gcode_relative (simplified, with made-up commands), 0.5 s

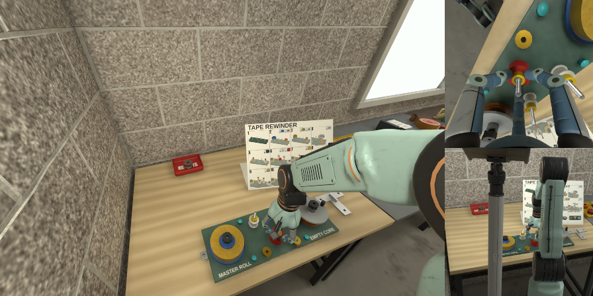R 364 -1 49, -1 0 -100, 93 38 -1, 25, tips 0 -21 146, 17 9 147, -18 10 146. Base. Camera 65 205 619, 81 -5 -58, -6 -100 0

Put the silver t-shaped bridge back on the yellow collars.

G91 G1 X0.0 Y0.0 Z19.3 A0.0 B0.0 C0.0 S29.7
M100 (index) 1.5 1.0 -0.5
